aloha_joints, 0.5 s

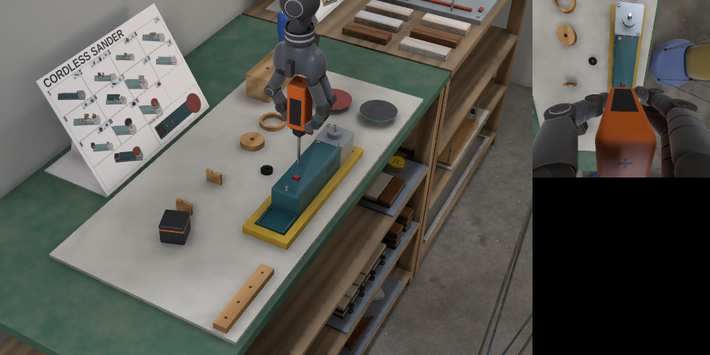R joints 97 36 -112 119 -72 -3 9, 631 -152 234, -2 -1 -100, -95 30 1, 35, tips 0 -28 176, 15 29 178, -15 30 177. Torso joints 930. Base. Camera 437 1167 1158, 15 -76 -63, -98 -19 0
[1.697, 0.635, -1.954, 2.076, -1.265, -0.047, 0.152, 0.23, 0.000, -0.028, 0.176, 0.015, 0.029, 0.178, -0.015, 0.030, 0.177, 0.930, 0.000, 0.000, 0.000]

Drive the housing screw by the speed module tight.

[1.725, 0.512, -1.988, 2.021, -1.217, -0.013, 0.236, 0.13, 0.000, 0.006, 0.161, 0.015, 0.001, 0.167, -0.015, 0.003, 0.168, 0.929, 0.000, 0.000, -0.001]
